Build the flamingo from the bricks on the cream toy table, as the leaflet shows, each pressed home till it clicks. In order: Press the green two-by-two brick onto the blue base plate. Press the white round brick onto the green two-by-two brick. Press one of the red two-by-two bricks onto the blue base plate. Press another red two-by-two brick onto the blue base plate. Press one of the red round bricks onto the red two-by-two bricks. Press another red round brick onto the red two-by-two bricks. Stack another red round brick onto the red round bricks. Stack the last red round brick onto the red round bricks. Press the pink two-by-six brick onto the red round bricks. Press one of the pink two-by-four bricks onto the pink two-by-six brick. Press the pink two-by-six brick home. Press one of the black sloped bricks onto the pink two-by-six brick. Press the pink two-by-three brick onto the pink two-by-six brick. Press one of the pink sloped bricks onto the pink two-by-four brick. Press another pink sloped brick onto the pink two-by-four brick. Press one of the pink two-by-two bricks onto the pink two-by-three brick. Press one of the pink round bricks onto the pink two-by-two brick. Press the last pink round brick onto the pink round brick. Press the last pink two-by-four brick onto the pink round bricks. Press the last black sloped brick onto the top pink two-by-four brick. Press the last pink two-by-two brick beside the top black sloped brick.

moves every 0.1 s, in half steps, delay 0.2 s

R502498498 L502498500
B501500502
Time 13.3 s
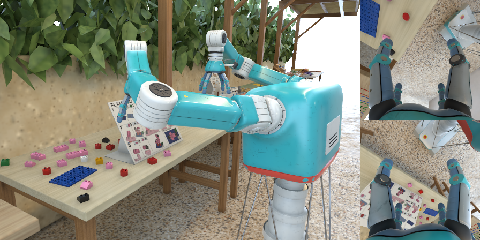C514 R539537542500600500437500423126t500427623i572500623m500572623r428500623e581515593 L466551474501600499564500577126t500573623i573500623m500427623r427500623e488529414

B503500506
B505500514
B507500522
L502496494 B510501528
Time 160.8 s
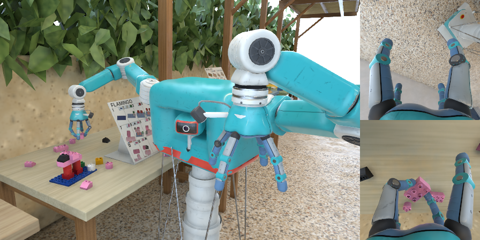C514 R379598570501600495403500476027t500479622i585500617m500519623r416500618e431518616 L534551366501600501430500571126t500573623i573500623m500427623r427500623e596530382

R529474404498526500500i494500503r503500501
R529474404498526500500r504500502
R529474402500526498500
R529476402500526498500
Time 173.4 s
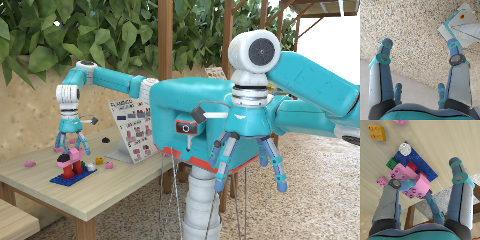C514 R400590494498600502464501407028t500479623i575500621m500521623r424500621e394521564 L534551365501600501430500571126t500573623i573500623m500427623r427500623e596530382

R500488502t500500499i501500499m500499500r499500499
R500470502t500492500i508500496m500508500r491500496
R494454504500504500500i515500492r489500494
R471456516500520500500t500493501r486500491
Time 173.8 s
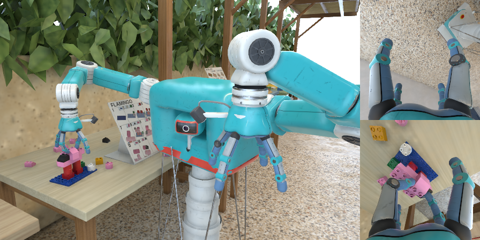C514 R400588494499600502464502407032t500478622i576500621m500523623r424500621e394521564 L534551366501600501430500571126t500573623i573500623m500427623r427500623e596530382

R445470527500534500500i512500492r488500492
R424494538500544500500r491500493
R414514543498550500500t500499500i506500496m500501500r495500496
R410526545498552500500
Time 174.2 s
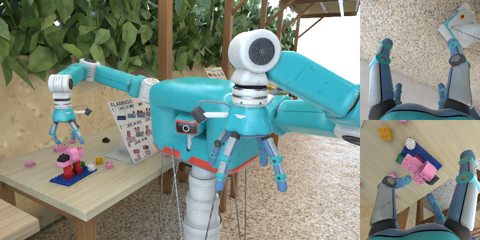C514 R392581498499600502447501415047t500470623i592500612m500530623r407500611e396518568 L534551366501600501430500571126t500573623i573500623m500427623r427500623e596529382

R410532545500552500500r498500498e501510512
R410536545500552500500r498500498
R412536543498552502500i502500498
R414538543498552502500
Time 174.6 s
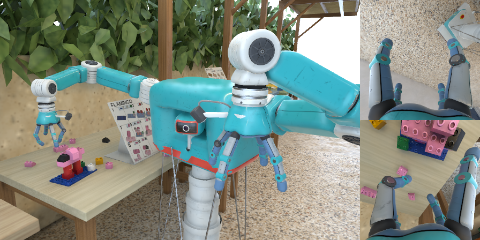C514 R372587508501600502418502442049t500469623i595500610m500531623r407500612e397521574 L534551366501600501430500571126t500573623i573500623m500427623r427500623e596529382

R416540541500550500500r498500498
R422542538500548500500r496500496
R430542536498544502500
R444540529498538502500
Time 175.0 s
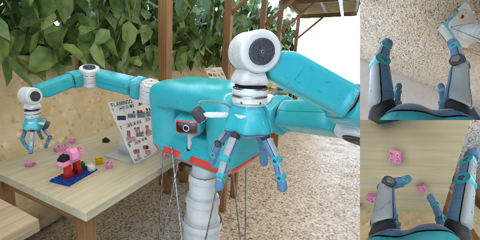C514 R352596517502600501403502478049t500469623i595500610m500531623r408500613e395526573 L534551366501600501430500571126t500573623i573500623m500427623r427500623e596529382

R461536520500530502500
R481522511500518502500
hold
hold
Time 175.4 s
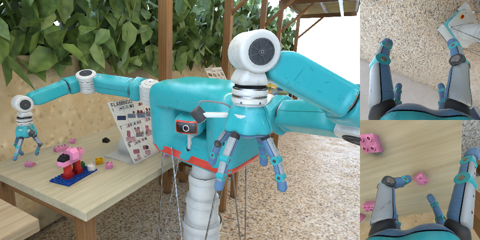C514 R341605522501600500400501504049t500469623i595500610m500531623r408500612e393532569 L534551366501600501430500571126t500573623i573500623m500427623r427500623e596529382

hold
R502510500
R502522500t500504500i502500498m500497500e500504494
R502530502t500503499i501500499m500495499r496500497
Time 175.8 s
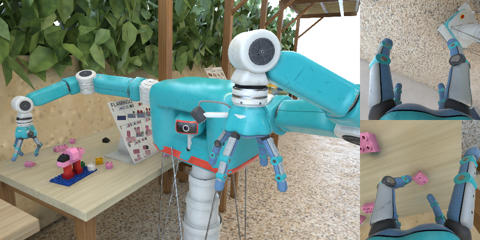C514 R341606522500600500400500505049t500469623i595500610m500531623r408500612e393532569 L534551366501600501430500571126t500573623i573500623m500427623r427500623e596529382

R502530500t500503500m500497500r496500496
R502526500t500504500i502500498m500496500
R500516500500500502500m500496501
R500506502t500504500m500496500
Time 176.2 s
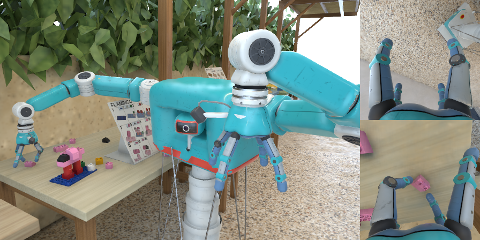C514 R341613522501600500400501505042t500472623i594500610m500527623r405500610e393534567 L534551366501600501430500571126t500573623i573500623m500427623r427500623e596529382

Rt500504500m500495500
Rt500504500m500495500
Rt500504500m500495500
Rt500505500m500495500
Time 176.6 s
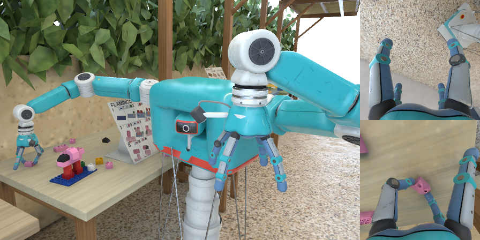C514 R341615522500600500400500505032t500478623i594500610m500523623r404500608e393536567 L534551366501600501430500571126t500573623i573500623m500427623r427500623e596529382

Rt500502499i502500498m500495498r500500501
R502494500t500506497i500500499m500490495r501500502
R502478500t500510495i497500503m500484492r505500504
R502456500500496500500i495500504m500486493
R510436497500480500500t500511495i495500504m500486493r508500506
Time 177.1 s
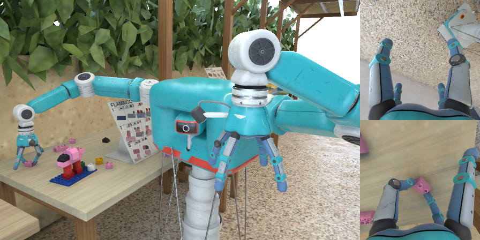C514 R341615522500600500400500505028t500479623i593500611m500520623r403500608e393535567 L534551366501600501430500571126t500573623i573500623m500427623r427500623e596529382

R524426491500464498500i495500503m500486494r505500504
R541424482500456498500i496500503
R557428473500452500500
R570436466500450500500i496500503r501500500e513464519
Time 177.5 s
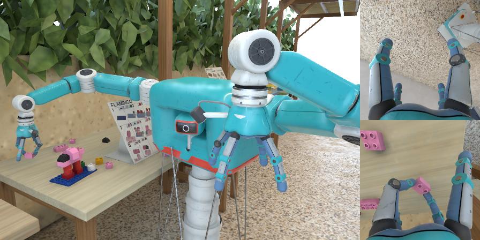C514 R344602521500600500400500491027t500480623i587500616m500519623r415500617e394530570 L534551366501600501430500571126t500573623i573500623m500427623r427500623e596529382

R580446462500448500500i499500501r501500500e511468513
R586456459500448500500
R588464457500448498500r504500502
R586468457500448498500r506500503
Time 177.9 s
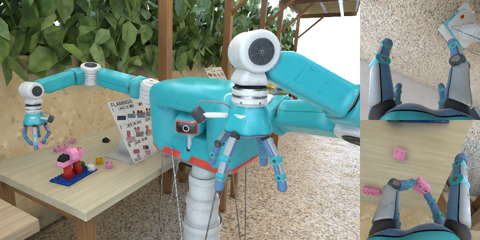C514 R358589514499600500411500454027t500480623i584500618m500520623r416500618e396523575 L534551366501600501430500571126t500573623i573500623m500427623r427500623e596529382

R586472457500450500500
R584476459500452500500r505500502
R578482462500456498500
R564496468500462498500e497490478
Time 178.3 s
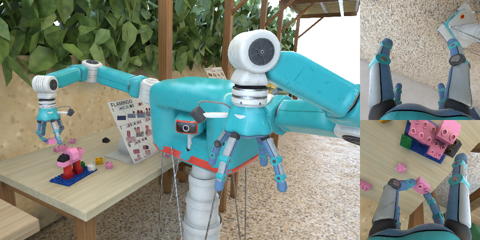C514 R377582504499600500436500423027t500480623i584500618m500520623r421500620e397520574 L534551366501600501430500571126t500573623i573500623m500427623r427500623e596529382

R549506477500470500500e497494480
R527506488500482500500
R510502497
hold
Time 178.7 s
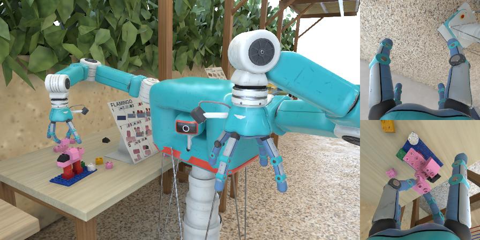C514 R392581497500600500461500408027t500480623i584500618m500520623r424500621e396518570 L534551365501600501430500571126t500573623i573500623m500427623r427500623e596530382

hold
R498502502500500498500t500513494m500482491
R496506502500500496500t500521488i502500499m500471482r498500499
R498512502t500525484i501500499m500466476r499500500
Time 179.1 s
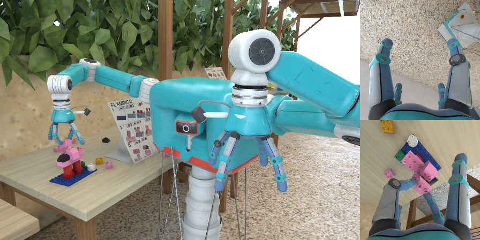C514 R393582497500600500464500407027t500480623i584500618m500520623r424500621e396519569 L534551366501600501430500571126t500573623i573500623m500427623r427500623e596530382

R500516502
R502516502m500465476r501500501
R502516500i497500502r502500501
R502512500i496500502m500465475
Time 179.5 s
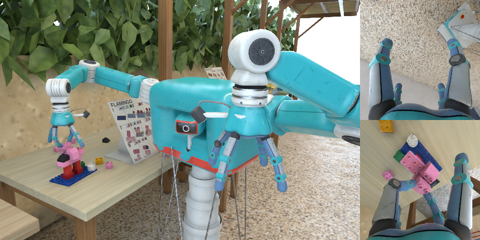C514 R392585497502600500464501407025t500481622i585500617m500520623r423500621e396520569 L534551366501600501430500571126t500573623i573500623m500427623r427500623e596530382

R502510500
R502508502
R502506502i497500502
Rt500524486i496500502
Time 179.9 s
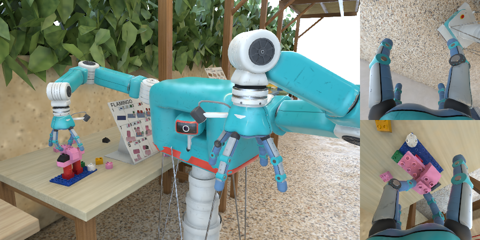C514 R393588497502600500464501407025t500481622i581500619m500520623r424500622e395521569 L534551366501600501430500571126t500573623i573500623m500427623r427500623e596530382

hold
Ri499500500
Ri499500500
hold
R502506502i498500501
R502510502
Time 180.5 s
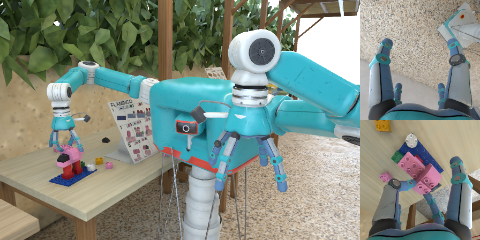C514 R393589497502600500464500407025t500481622i577500621m500520623r424500622e395521569 L534551366501600501430500571126t500573623i573500623m500427623r427500623e596530382

R502512502
R502512502
R502512502
R502512502
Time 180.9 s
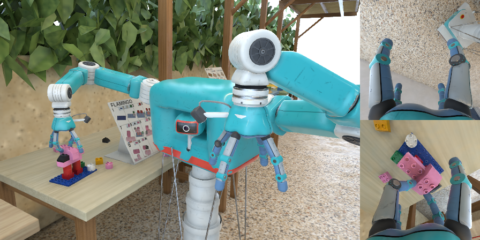C514 R393590497501600500463500407025t500481622i575500622m500519622r424500622e395522569 L534551366501600501430500571126t500573623i573500623m500427623r427500623e596530382

R502512502
R502514502
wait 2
R500500500t500513494m500480491
R502500502t500501500m500499500
R502500502t500499500m500501500
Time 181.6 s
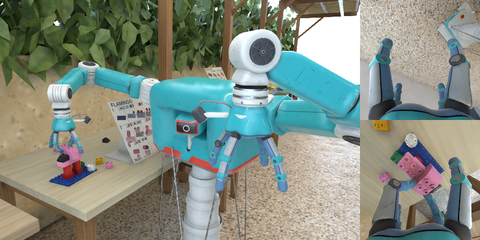C514 R393590497501600500463500407025t500481622i575500622m500519622r424500622e395522569 L534551366501600501430500571126t500573623i573500623m500427623r427500623e596530382

R502498502t500498500m500502500
R500494500t500497499m500503499
R500490500t500501499m500499499
R500472502t500493500i506500497m500507500r494500497
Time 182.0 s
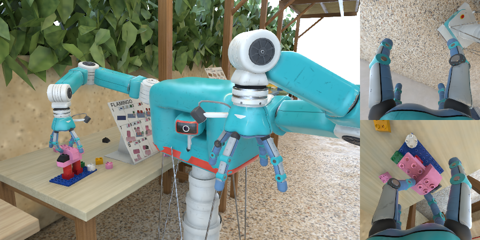C514 R393589497502600500463501407031t500478622i575500622m500522623r424500622e395522569 L534551366501600501430500571126t500573623i573500623m500427623r427500623e596530382

R498458508500498500500t500492501i512500494m500508501r488500494
R487470523500484500500i516500490r486500492
R476492539500466500500i513500491r487500491
R469510550500454500500i508500494m500502500r492500493
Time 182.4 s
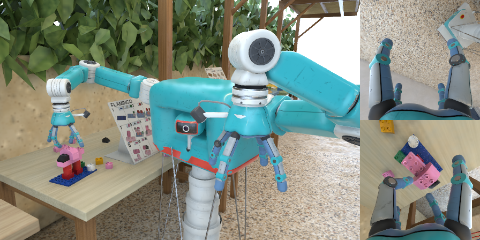C514 R392584498502600500466501406043t500471623i584500618m500528623r416500618e396520569 L534551365501600501430500571126t500573623i573500623m500427623r427500623e596530382

R465518556500446502500t500499500i506500495r494500495
R463522558500442502500i506500495r497500497
R463528558500440500500i503500497r497500497
R465534556500440500500r497500498
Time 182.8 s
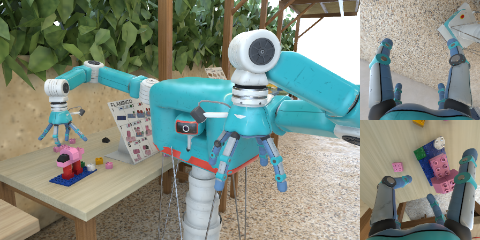C514 R385587509501600501501501400048t500469623i594500611m500531623r407500611e398521578 L534551366501600501430500571126t500573623i573500623m500427623r427500623e596530382

R469540554500440502500
R474548543500444502500
R480552535500446500500
R487552523500452500500r499500499e498508500
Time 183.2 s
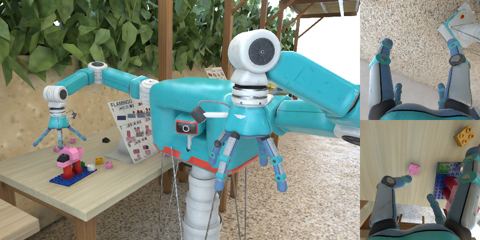C514 R377595521500600501545501411048t500469623i596500609m500531623r404500609e401523586 L534551366501600501430500571126t500573623i573500623m500427623r427500623e596530382

R493546512500460500500
R496526504500476502500r498500498
hold
R502498500500498500500
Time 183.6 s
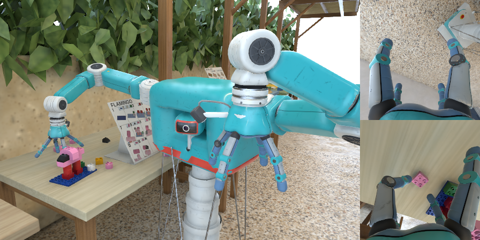C514 R374606525500600501572501430048t500469623i596500609m500531623r405500610e401525587 L534551366501600501430500571126t500573623i573500623m500427623r427500623e596529382

hold
hold
R502510500498500500500
R504522498t500503500m500497500
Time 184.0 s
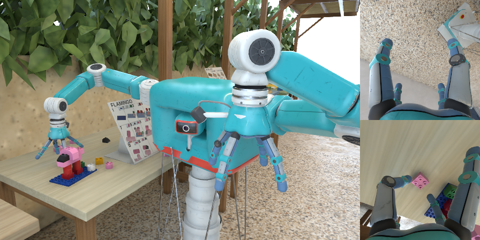C514 R374607525500600501573501432048t500469623i596500609m500531623r405500610e401526586 L534551366501600501430500571126t500573623i573500623m500427623r427500623e596529382

R504530498m500496499r499500499
R500530500m500497500r498500498
R500524502t500504500m500496500
R502516502r498500498
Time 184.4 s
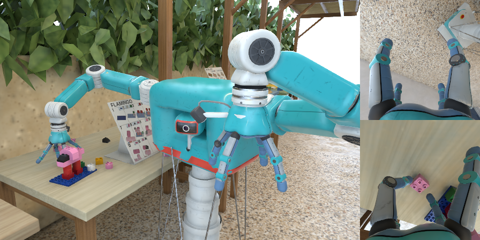C514 R375612524500600500573500432043t500472623i596500609m500528623r406500610e400527586 L534551366501600501430500571126t500573623i573500623m500427623r427500623e596529382

R500506500t500504500m500496500
R500500500t500504500m500496500
Rt500504500m500496500
Rt500504500m500496500
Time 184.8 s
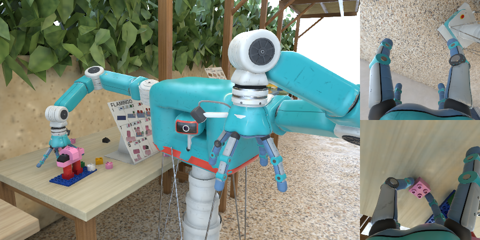C514 R375615524500600500573500432035t500476623i596500609m500524623r406500611e399529585 L534551366501600501430500571126t500573623i573500623m500427623r427500623e596529382

Rt500504500m500496500
Rt500501500m500499500
R500494502t500504498i499500501m500493497r499500499
R500476500498498500500t500508496i496500504m500488494r501500501
R502454498498496500500t500510495i495500504m500485493r504500503
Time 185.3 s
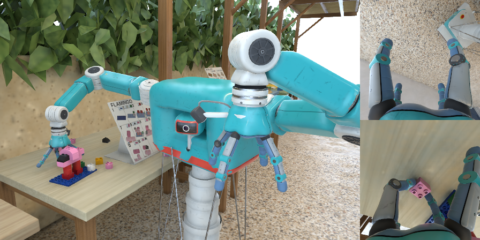C514 R375615524500600500573500432030t500479623i596500609m500522623r406500611e399529585 L534551366501600501430500571126t500573623i573500623m500427623r427500623e596529382

R512438493500490500500t500509496i495500504m500486494r505500504
R523428487500484500500t500509496i495500504r506500504
R537424478500480500500i495500504r506500504
R550426467500478500500i494500504
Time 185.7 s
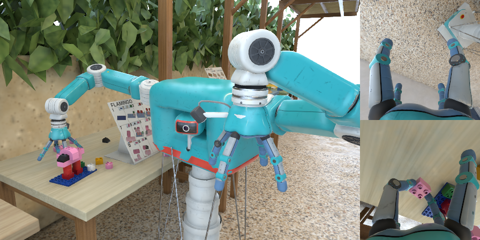C514 R376605523500600500577500436027t500480622i591500613m500520622r410500614e400526587 L534551366501600501430500571126t500573623i573500623m500427623r427500623e596529382

R556432461500478500500i494500504r505500503
R560436459500478500500i495500503r505500503
R562442461500480498500i495500503r505500503e495480476
R560452461500480498500
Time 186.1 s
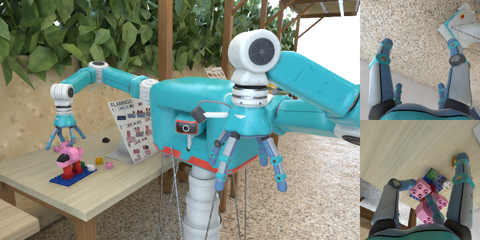C514 R387590516500600499586500449027t500480622i584500618m500520622r417500618e401522587 L534551366501600501430500571126t500573623i573500623m500427623r427500623e596529382

R550472465500482500500
R539490474500486500500i497500501
R523496487
hold
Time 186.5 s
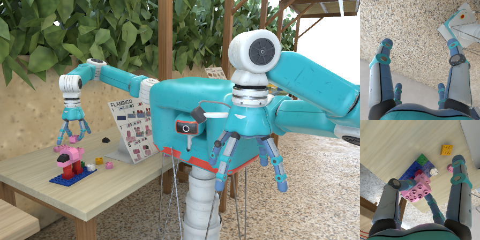C514 R399582508500600500593500462027t500480622i580500620m500520622r421500620e400519581 L534551366501600501430500571126t500573623i573500623m500427623r427500623e596530382

Ri497500501r501500500
hold
R500500500t500512495i499500501m500483492
R500508500t500520489i501500500m500472483
R500516500t500524485m500467477r501500500
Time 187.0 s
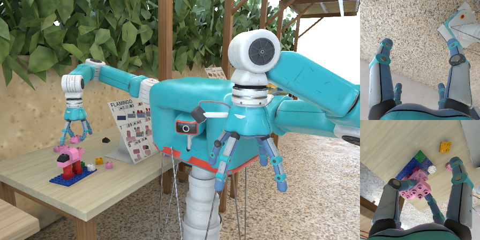C514 R401582507500600499593500464027t500480622i576500621m500520622r422500621e399519579 L534551366501600501430500571126t500573623i573500623m500427623r427500623e596530382

R500520502502498500500i499500500m500466477r502500501
R500520502
R500518500
R502514500r501500501
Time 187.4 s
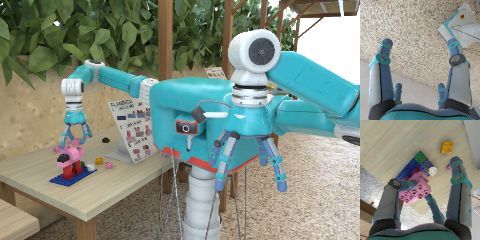C514 R401586507500600500593500464025t500482622i576500621m500520622r423500621e399520579 L534551366501600501430500571126t500573623i573500623m500427623r427500623e596530382

R502510502
R500508502500500502500
hold
Ri499500500r499500499
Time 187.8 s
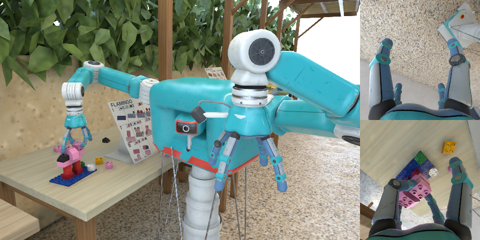C514 R401589507500600500593500464025t500482622i576500621m500520622r424500622e398521578 L534551366501600501430500571126t500573623i573500623m500427623r427500623e596530382

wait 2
R502502500r501500500
R502506500
R500508500
R500508502
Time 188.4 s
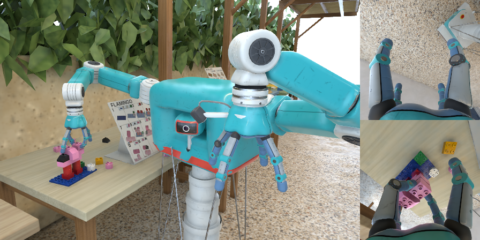C514 R401590507499600500593501464025t500482622i575500622m500520622r424500621e398522578 L534551366501600501430500571126t500573623i573500623m500427623r427500623e596530382

R502508502
R502508502
R500510500
R500510500
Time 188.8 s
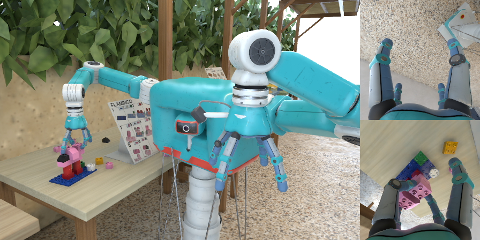C514 R401590507499600500593501464025t500482622i575500622m500520622r425500622e398522578 L534551366501600501430500571126t500573623i573500623m500427623r427500623e596530382

hold
hold
R500498500t500512494m500481491
Rt500500501m500499500
R500498500t500499500m500501500
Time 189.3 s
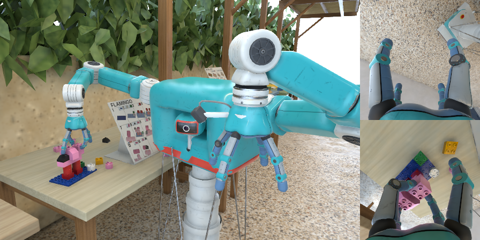C514 R401591507499600500593501464025t500482622i575500622m500520622r425500622e398522578 L534551366501600501430500571126t500573623i573500623m500427623r427500623e596530382

R500496500t500498500m500502500
R500494500t500497499m500503500
R500490500t500501500i501500499m500499500r499500499
R500470502t500493500i508500496m500507500r491500496
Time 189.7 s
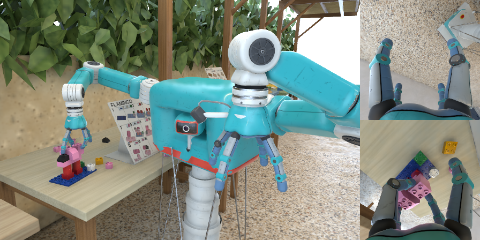C514 R401590507499600500593501464031t500479622i575500622m500522622r425500622e398522578 L534551366501600501430500571126t500573623i573500623m500427623r427500623e596530382

R498452508500502500500t500492501i514500493r488500494
R488452531500504500500i516500491m500507501r486500492
R475462557500506500500t500496501i512500493r489500492
R464482578500508498500i508500494r491500493
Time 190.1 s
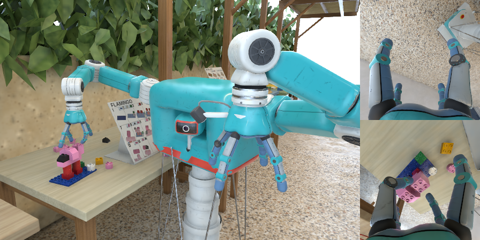C514 R400583508499600500593501463043t500472623i585500617m500528622r416500617e399520579 L534551365501600501430500571126t500573623i573500623m500427623r427500623e596530382

R459500590500510500500t500499500i505500496m500501500r494500495
R457510594500512500500
R457516596500510500500
R457522596500510500500i501500499r499500499
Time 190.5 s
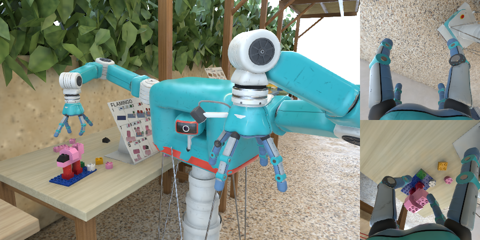C514 R391581525500600500590500457048t500469623i595500610m500530623r405500610e407518593 L534551366501600501430500571126t500573623i573500623m500427623r427500623e596530382

R457524594500510500500
R455524595500512500500
R455524595500512500500
R457522594500510500500
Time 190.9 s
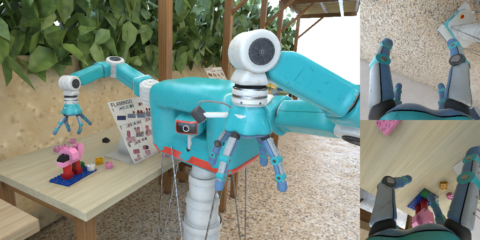C514 R381586546500600500587500450048t500469623i596500609m500531623r404500609e418516606 L534551366501600501430500571126t500573623i573500623m500427623r427500623e596530382

R457522594500510500500e523500519
R457524594502510502500e515504513
R455524593502510502500e508504508
R457526594500512500500
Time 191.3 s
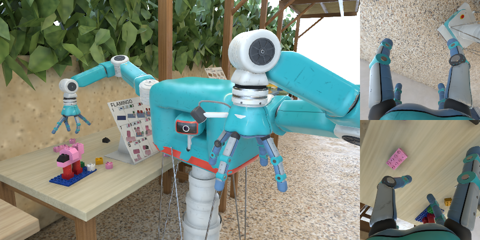C514 R371592567501600500582499443048t500469623i596500608m500531623r404500609e424515611 L534551366501600501430500571126t500573623i573500623m500427623r427500623e596530382

R459528590500510500500
R461530586500510500500
R464530578500510502500
R471532562500508502500
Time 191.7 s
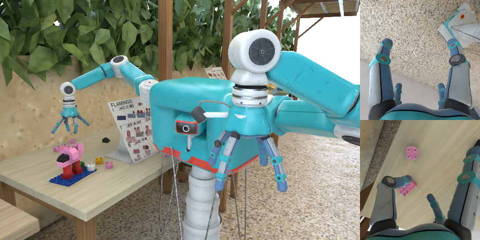C514 R362598587501600500578499437048t500469623i596500608m500531623r404500609e424516611 L534551366501600501430500571126t500573623i573500623m500427623r427500623e596530382

R478532543500506500500
R489520525
hold
hold
